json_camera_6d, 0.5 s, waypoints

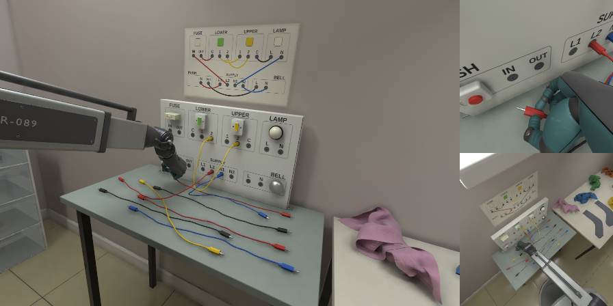R -251 87 894, -54 57 62, 84 31 45, 0, tips 18 36 104, 19 59 104, 7 33 72, -8 29 65, -17 31 58. Base. Camera 1191, 8 -95 -29
{"arm": {"position": [-0.251, 0.087, 0.894], "rotation": [-0.061, -0.762, 0.645, 0.840, 0.310, 0.446], "gripper": 0.000, "thumb": [0.018, 0.036, 0.104], "index": [0.019, 0.059, 0.104], "middle": [0.007, 0.033, 0.072], "ring": [-0.008, 0.029, 0.065], "little": [-0.017, 0.031, 0.058]}, "base": [0.000, 0.000, 0.000]}

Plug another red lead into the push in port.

{"arm": {"position": [-0.256, 0.075, 0.896], "rotation": [0.306, -0.688, 0.659, 0.823, 0.539, 0.180], "gripper": 0.000, "thumb": [0.018, 0.040, 0.102], "index": [0.020, 0.054, 0.101], "middle": [0.007, 0.033, 0.074], "ring": [-0.009, 0.029, 0.064], "little": [-0.017, 0.031, 0.060]}, "base": [0.000, 0.000, 0.000]}
